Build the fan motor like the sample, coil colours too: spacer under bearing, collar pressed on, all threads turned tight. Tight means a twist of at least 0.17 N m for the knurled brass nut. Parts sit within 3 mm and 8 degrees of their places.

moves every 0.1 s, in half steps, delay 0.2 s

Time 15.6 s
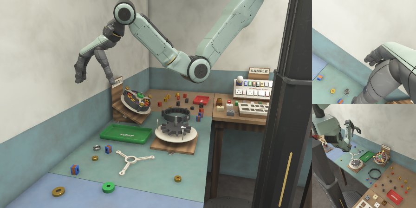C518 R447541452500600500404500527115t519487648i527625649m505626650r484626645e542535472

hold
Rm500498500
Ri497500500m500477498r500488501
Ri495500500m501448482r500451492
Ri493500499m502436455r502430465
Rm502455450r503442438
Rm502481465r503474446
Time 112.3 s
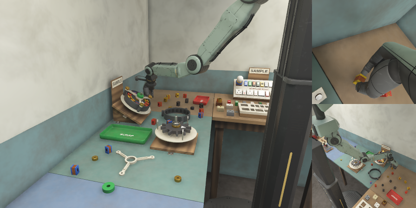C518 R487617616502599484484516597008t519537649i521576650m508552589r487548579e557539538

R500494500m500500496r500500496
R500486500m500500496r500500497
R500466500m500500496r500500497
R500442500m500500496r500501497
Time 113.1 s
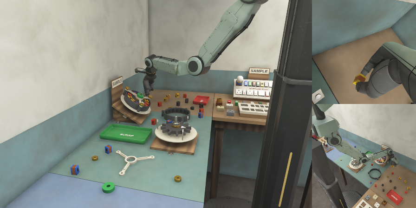C518 R487598616502599484484516597006t520538649i521575650m508552579r487550571e558541537

R506404466498484499500
R509418446498474499500
R512448431498466499500m500501499r500501499
R513474424498462499500
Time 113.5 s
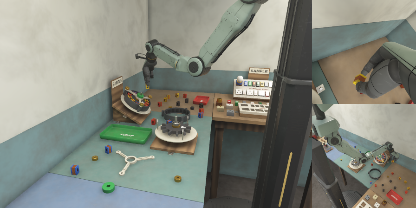C518 R489577609504599485473515595007t520538649i521575650m508553577r487551568e559542534

R514492423498462499500
R513500424498464499500
R513502424498464499500
R512502421498462499500
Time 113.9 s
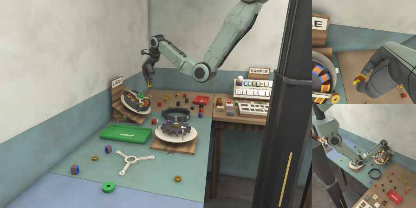C518 R492574592508599487448515584007t520538649i521575650m509554576r487551567e566549526

R514502423497462500500
R514502423496462499500
R513500424498462499500
R511500423498462499500
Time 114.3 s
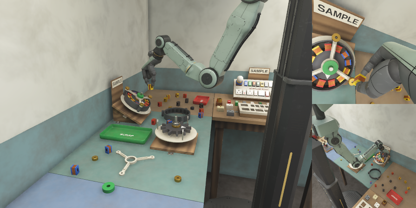C518 R495574575512599490426516566007t520538649i521575650m509554576r487551567e573554518

R514502423498464499500
R514502423498464499500
R514500423497462500500
R512500421497462500500
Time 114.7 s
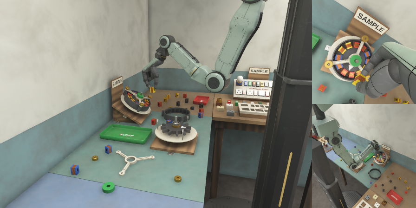C518 R498574559515599494411516543007t520538649i521575650m509554576r487551567e579557511

R513502424498462499500
R514502423498462499500
R514502423498464499500
R514500423498464499500
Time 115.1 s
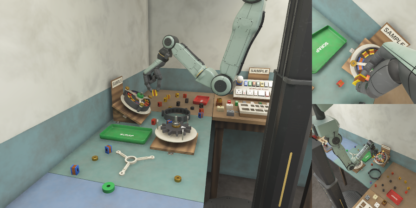C518 R501574542516599498403516516007t520538649i521575650m509554576r487551567e584559505

R514500423497462500500
R513502424497462500500
R514502423498464499500
R514500423498464499500
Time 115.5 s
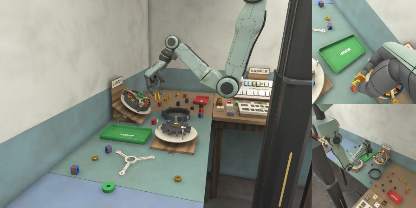C518 R504574527516599502402516491007t520538649i521575650m509554576r487551567e588559502

R516500424498462499500
R516500424498462499500
R513500424497464500500
R513500424497464500500
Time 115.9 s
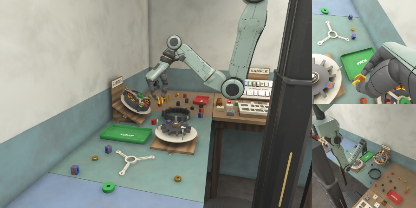C518 R508574508515599508410517461007t520538649i521575650m509554576r487551567e592560498

R516502424498464499500
R516502424498464499500
R514502423498462499500
R514506423497462500500
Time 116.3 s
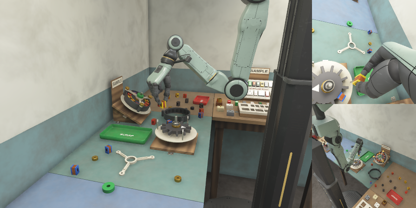C518 R511574492513599512424517437007t520538649i521575650m509554576r487551567e594560496

R513522427497466500500
R513540434498470499500
R509552452498476499500
R506560469497484500500
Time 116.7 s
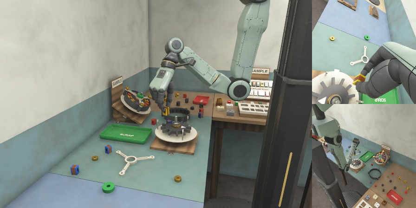C518 R514579476509598515443517420007t520538649i521575650m509554576r487551567e596560495

R503562482497492500500
R500558493
R501552498
R500544500
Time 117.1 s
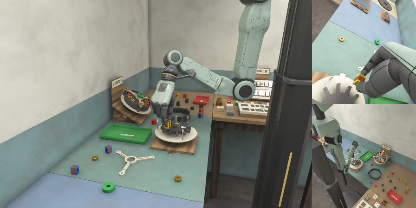C518 R515590471509599515450517415007t520538649i521575650m509554576r487551567e600561494

R500540500
R500536500
R500522500
hold
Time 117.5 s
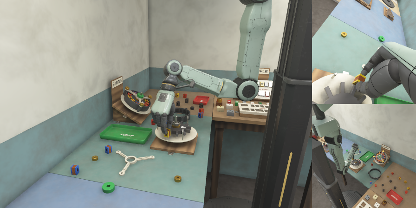C518 R515601471509599514450517415007t520538649i521575650m509554576r487551567e604561495

hold
R502502501496500502500
R502502504491500506500
R502502507488502506500
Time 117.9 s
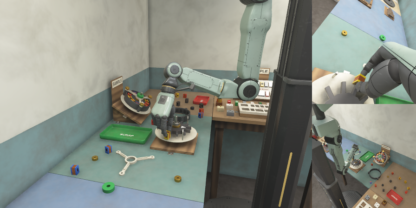C518 R515602471508599513450516415007t520538649i521575650m509554576r487551567e604561495

R502504507487504507500
R502504507488502506500
R502506507
R504508508
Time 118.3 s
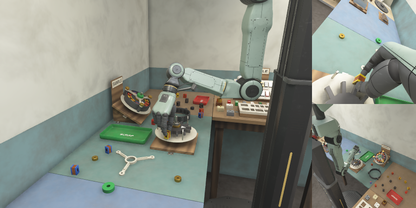C518 R515601472503600504448505415007t520539649i521575650m509554576r487551567e608560494

R507508510t499504499
R498500499
hold
hold
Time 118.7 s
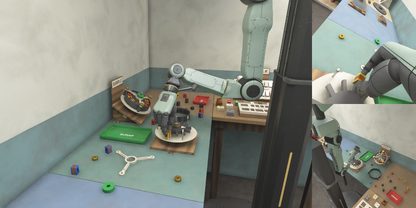C518 R515601473503600504448505415006t520541648i520577651m509554576r487551567e609560494

hold
hold
hold
R498500499
R498500496
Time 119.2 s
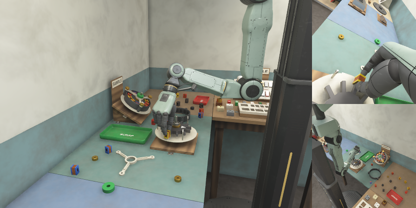C518 R515601472503600504448505415007t519539649i521576650m509554576r487551567e608560494

R498500496
hold
hold
hold
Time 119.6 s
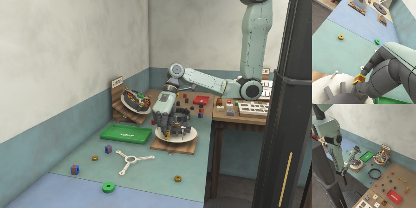C518 R515601472503600504448505415007t519538649i521575650m509554576r487551567e608561494

R502502501499502502500
R503504502498504503500
R505504504496504502500
R506506505
R507506508t502505499
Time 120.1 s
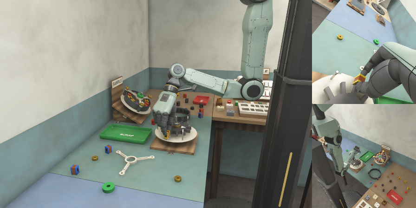C518 R515601472502600502446503416007t518539648i521575650m509554576r487551567e610560494

R506506509
R507506510
R500500500
R498502496
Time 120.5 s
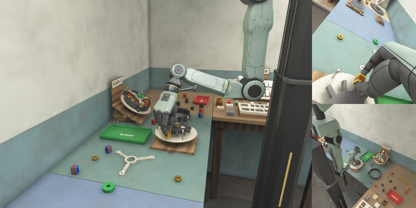C518 R516601473502600502446502416006t519540648i521577651m509554576r487551567e611560494

hold
hold
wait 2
R498506496
R496506492
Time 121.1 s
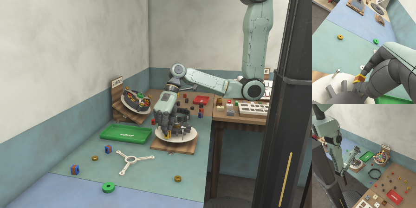C518 R516601473502600502446503416007t519539649i521575650m509554576r487551567e610560494

Rt501508498i501492498
R498506496
hold
hold
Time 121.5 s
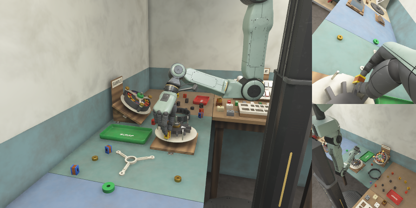C518 R515601472502600502446503416008t519537649i521573650m509554576r487551567e610560494

R500506497500500500500
R498506496507500498500
R496508495513502493500
R495506494514502491500
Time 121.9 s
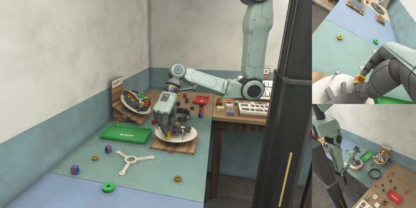C518 R515601472503600503446504416008t519537649i521573650m509554576r487551567e610560494

R498506493514500491500
R500504497
R502502504503500500500
R504502508
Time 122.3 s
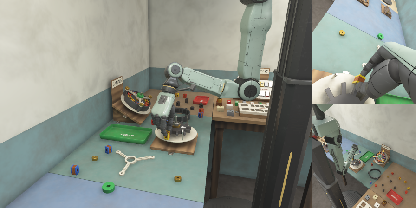C518 R515602471509598515446517418008t519537649i521574650m509554576r487551567e605561495

R507502510
R507502510
R507502510
R507502510
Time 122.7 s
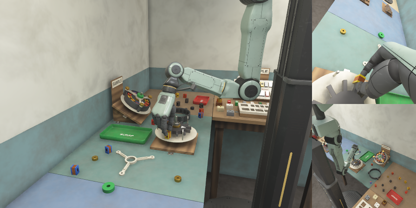C518 R516602473509598515446517418007t519538649i521574650m509554576r487551567e606561495

R507502510497500500500
R506502509
R504502511499500502500
R506502512499500502500
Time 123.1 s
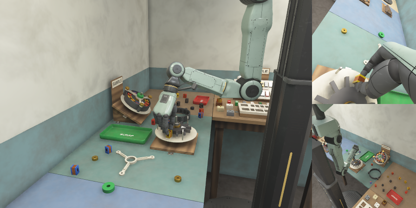C518 R517602475509599514446516418007t519538649i521574650m509554576r487551567e608561494

R507502510
R507502508
R504502505
R502502504
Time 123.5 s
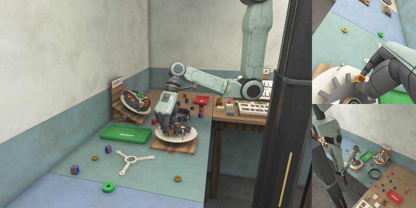C518 R518602477508599513446515417007t519538649i521574650m509554576r487551567e609560494

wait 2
Rt501506499i501494498
Rt500502500i500498500
Rt500499500i500501500
hold
Rt500499500
Rt500499500i500501500
Rt500496500i499503500
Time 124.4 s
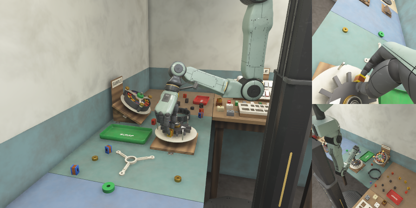C518 R518602477508599513446515417009t519537649i521577650m509554576r487551567e609560494

Rt500492500i499507500m500499503r500499504
Rt500490500i499508499m500500505r500499506
Rt500491500i499504500m500498509r500499506
Rt500497500i500500499m499499509r500499506
Rt500501500i500498500m499500507r500499506
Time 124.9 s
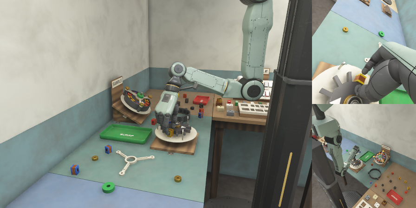C518 R519602477508599513446515417022t519528649i520584650m509553581r487550573e610560494

Rt500502500m500500503r500499505
Rm500501502r500499503
R500496500m500501502
R496476499
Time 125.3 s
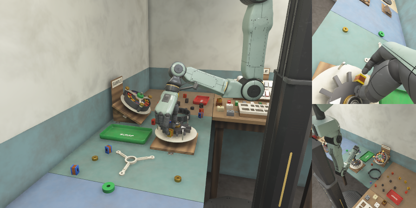C518 R518602477508599513446515417020t519529649i520583650m508552588r487549579e610560494

R487458497m500500501
R456462492
R424478487500502500500
R405494485
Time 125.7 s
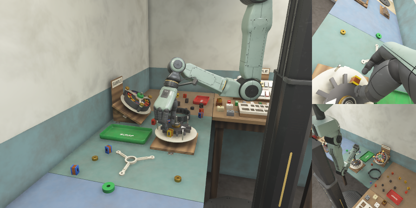C518 R514595477508599513446515417020t519529649i520583650m508552589r487548580e603561494

R402506483
R405510483
R405512483500502500500
R404512484
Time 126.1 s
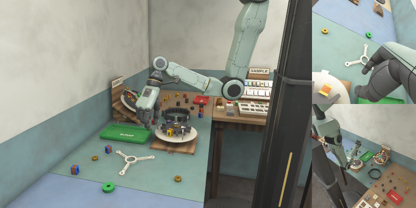C518 R493596473509599513445516418020t519529649i520583650m508552589r487548580e583559494

R404514484
R404514484
R404512484
R407512484500502503500
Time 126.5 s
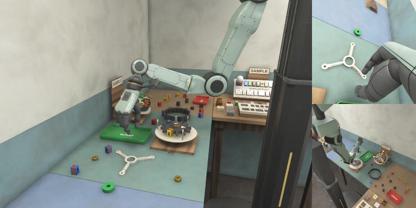C518 R472599470510599513445517418020t519529649i520583650m508552589r487548580e563553493

R411512485
R430510489
R450508492
R475504496
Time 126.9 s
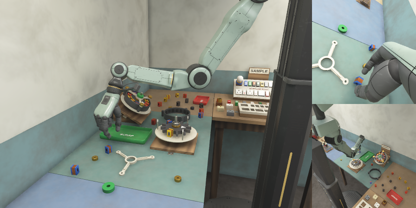C518 R453601466510599514444517419019t519529649i520583650m508552589r487548580e546544491

hold
hold
hold
R500526500
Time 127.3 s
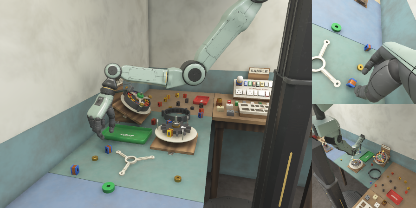C518 R450601466509599513444516419019t519529649i520583650m508552589r487548580e543542491

R500552500500502500500
R500558500
R500548500
R500538500
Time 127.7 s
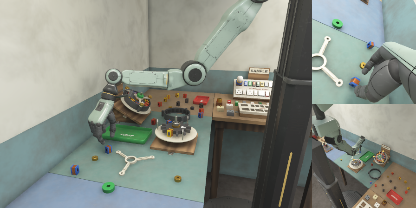C518 R450610466510599513443517419019t519529649i520583650m508552589r487548580e543542491

R500530500
R500516500
hold
hold
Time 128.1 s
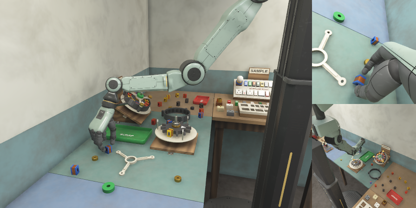C518 R450617466510599513443516419019t519529649i520583650m508552589r487548580e542541491

Rt500501500i500498500
R500498503t500504500i501495500
hold
Rt500504500i501495500
Rt500504500i500495500
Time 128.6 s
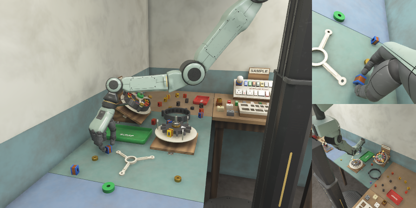C518 R450617466509599513443516419015t520532649i521579650m508552589r487548580e542541491

Rt500504500i500495500
Rt500504500i500495500
Rt500500499i500499500
Rt500504499i501495499m500500499r500500499
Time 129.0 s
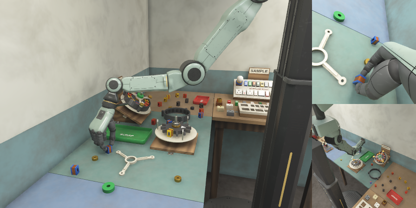C518 R450617466509599513443516419009t520535649i521575651m508552589r487548580e542541491

Rt500507498i501493497m500500496r500500496
R500496500
R500492500t501508498i501493498m500500496r500500496
R500492500m500500496r500500497
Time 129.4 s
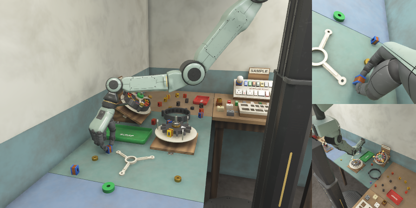C518 R450616466509599513443516419008t519536648i521573650m508552586r487548576e542541491

Rm500500496r500500497
Rt501507499m500500496r500500497
Rm500500496r500501497
hold
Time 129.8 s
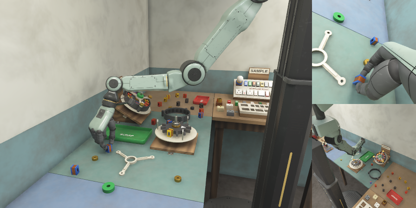C518 R450615466509599513443516419008t519536648i521573650m508553581r487549572e542541491

R500490500m500500497r500501497e500490500
R500474500e500474500
R500460500m500501498r500501498e500462500
R501450498e500460500
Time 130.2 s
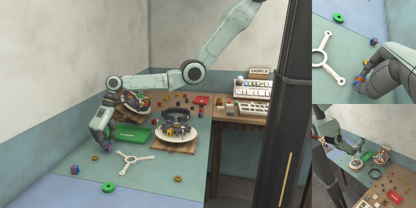C518 R450613466509599513443516419008t519536649i521573650m508553578r487550569e542539491

R501450498m500501499r499502499e500460500
R500456500e500460500
R500462500e500460500
R500462500e500460500
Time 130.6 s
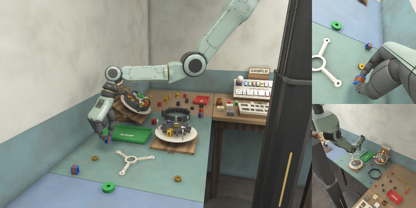C518 R450602466509599513443516419008t519536649i521573650m508554576r486552567e543530491

R500466500e497458500
R500480500e497466500
hold
hold
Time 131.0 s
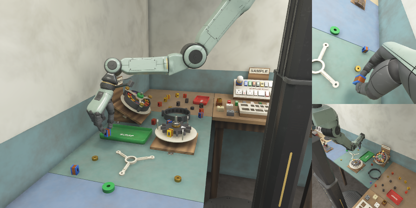C518 R450595466509599513443516419008t519536649i521573650m508554576r486552567e542521491

hold
hold
R504498501500498500500
R526496502500494500500
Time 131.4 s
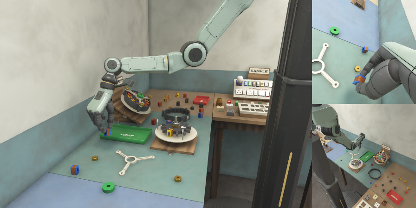C518 R450595466509599513443516419008t519536649i521573650m508554576r486552567e542521491

R553494503500488500500
R579490502500482500500
R596488503500478500500
R606488503501478498500
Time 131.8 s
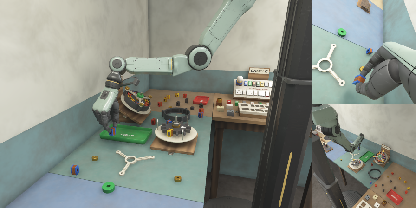C518 R460594466507599514450516415008t519536649i521573650m508554576r486552567e552528492

R606488503500478497500t502508498
R603488503500476497500
R603488503500476497500
R604488502500476497500
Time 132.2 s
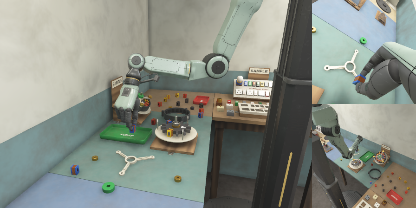C518 R483591467504599515466516407008t520536648i521573650m508554576r486552567e571536493

R603488503500476497500
R603490503501476498500
R599492503502478497500
R592498502501478496500
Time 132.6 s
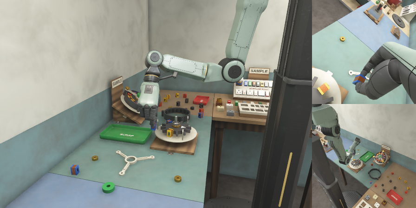C518 R505589468501599516483516403008t520537648i521573650m508554576r486552567e590540494

R582506502500480497500
R564520501500486497500
R544532501500490497500
R522540501
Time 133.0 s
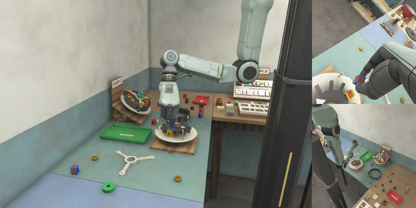C518 R523590468500599517497517401008t520537648i521573650m508554576r486552567e604541495

R507542500
R500540500
R498534499
R500518500
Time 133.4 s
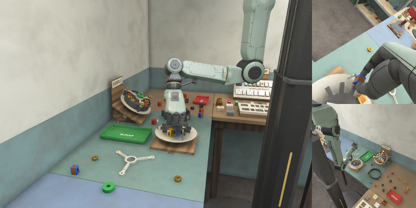C518 R526599468501599516499516401008t520537648i521573650m508554576r486552567e607540495

hold
hold
hold
hold
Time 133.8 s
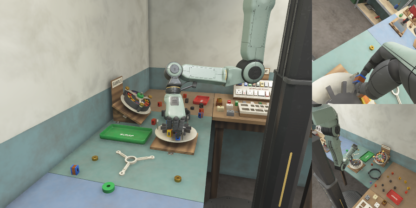C518 R526601468500599516499516401008t520537648i521573650m508554576r486552567e607540495

R497500500499500502500
R497502500
R498502503
R498500506
R500500510
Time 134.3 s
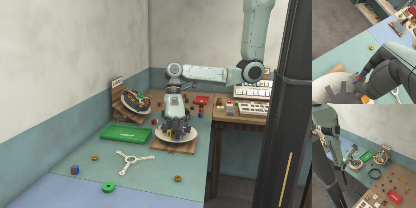C518 R526602468500599516499516401008t520537648i521574650m508554576r486552567e607540495

R500500510
R500498510
R501498511
R500498513497500500500
